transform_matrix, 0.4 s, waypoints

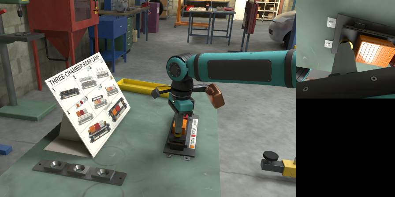R 341 -391 90, 0 0 -100, 5 -100 0, 0. Camera 604 386 546, -18 -90 -39, -98 18 3
matrix: 0.999 0.053 -0.002 0.341 0.053 -0.999 -0.005 -0.391 -0.002 0.005 -1.000 0.090; gripper: 0.000

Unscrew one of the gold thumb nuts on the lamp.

matrix: 1.000 -0.010 0.000 0.341 -0.010 -1.000 0.002 -0.390 0.000 -0.002 -1.000 0.079
